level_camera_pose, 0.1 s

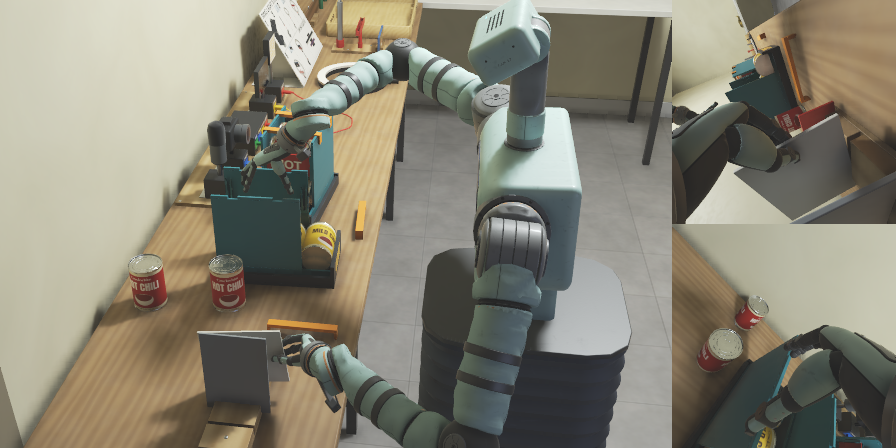R -156 906 1593, 0 100 0, -99 0 16, 81, tips 13 -10 103, 18 89 104, 3 90 105. L -122 1076 1238, -85 47 26, -26 5 -96, 0, tips 13 -35 104, 18 -45 105, 3 -46 106. Base. Camera 1177, 0 53 85, 100 1 0
R461726648500600500401500516081t500500500i500500500m500500500 L470769559415547526474505404000t500500500i500500500m500500500 B500500500

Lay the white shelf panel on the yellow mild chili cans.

L470768560415546526473506404000t507458469i497528482m501517490
